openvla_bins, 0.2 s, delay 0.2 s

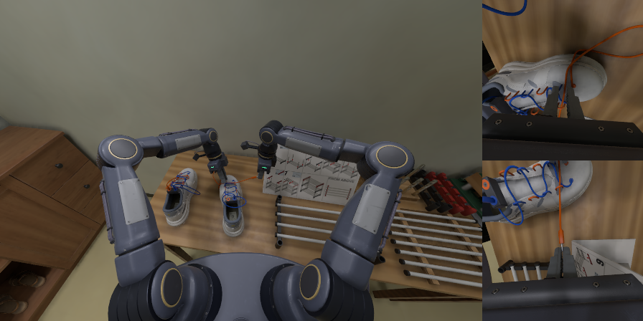R 84 65 704, -9 73 68, 14 -67 73, 2. L -81 90 769, 27 85 45, 18 -50 85, 13. Base. Head 0 49. Camera 1537, 0 -66 -75

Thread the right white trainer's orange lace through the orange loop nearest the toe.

157 115 108 136 127 125 0 128 128 128 128 128 128 29 128 128 128 128 128
